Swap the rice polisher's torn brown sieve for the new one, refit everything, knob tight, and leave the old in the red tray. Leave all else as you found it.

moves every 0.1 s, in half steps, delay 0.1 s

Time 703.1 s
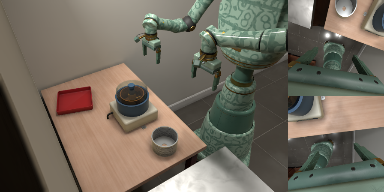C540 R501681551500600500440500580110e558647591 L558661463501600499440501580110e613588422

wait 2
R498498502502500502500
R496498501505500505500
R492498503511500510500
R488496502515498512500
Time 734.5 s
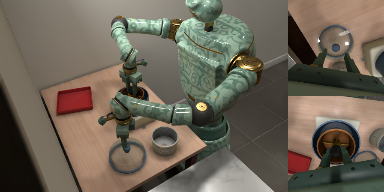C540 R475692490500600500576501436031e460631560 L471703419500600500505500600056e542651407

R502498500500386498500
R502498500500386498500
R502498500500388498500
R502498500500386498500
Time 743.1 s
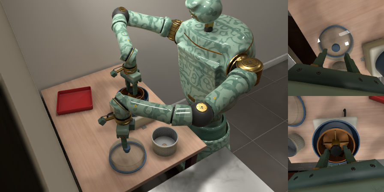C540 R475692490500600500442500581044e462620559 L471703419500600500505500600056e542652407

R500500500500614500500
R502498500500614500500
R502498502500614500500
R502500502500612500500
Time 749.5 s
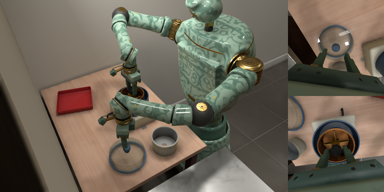C540 R475691490500600500451500587044e462620559 L471703419500600500505500600056e542651407

R500498502500614500500
R502498500500614500500
R502500500500616500500
R502500500500614500500
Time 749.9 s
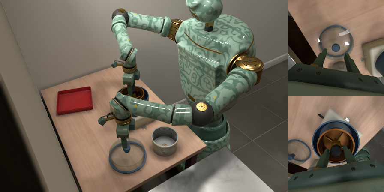C540 R475691490500600500530500595044e461622559 L471703419500600500505500600056e542651407

R502498500500614502500
R502500500500612502500
R502500502500614500500
R500500502500616500500
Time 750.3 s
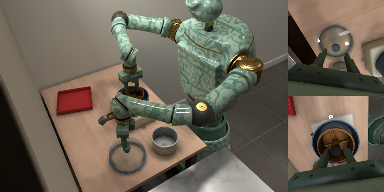C540 R475691490500600500591500542044e461626560 L471703419500600500505500600056e542651407

R500498500500614500500
R500498500500612500500
R502500500502612500500
R502500500502612500500
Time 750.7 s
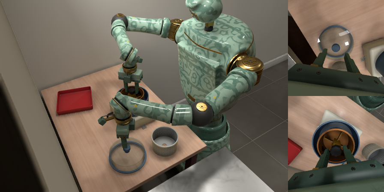C540 R475691490500600500591500459044e460629560 L471703419500600500505500600056e542651407

R502500500500614500500
R500498500500614500500
R500498500500614500500
R502500500500612500500
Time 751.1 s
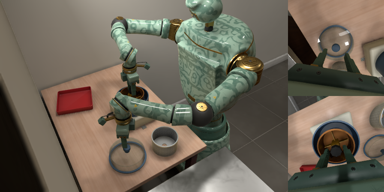C540 R475691490500600500531500405044e459634560 L471703419500600500505500600056e542651407

R502500500502614500500
R502500500502614500500
R502500500502614500500
R502498502500604500500
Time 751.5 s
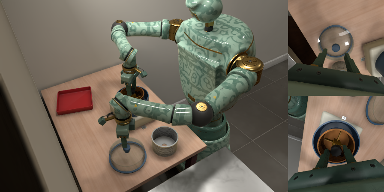C540 R475691490500600500450500414044e459639560 L471703419500600500505500600056e542651407

R502498500500568502500
R502500500500526500500
R502500500500504500500
R500498500500500500460
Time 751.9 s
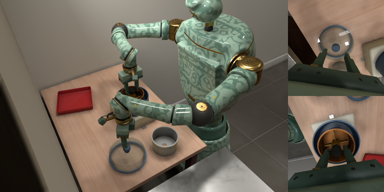C540 R475691490500600500414500449044e459642560 L471703419500600500505500600056e542651407

R500498500500498500460
R502498500500498500460
hold
R502498502500492500500
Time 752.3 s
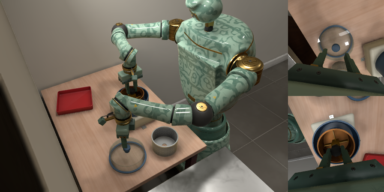C540 R475691490500600500414500448030e459642560 L471703419500600500505500600056e542651407

R502498500500456500500
R502498500500414500500
R502498500500392500500
R502498500500388500500
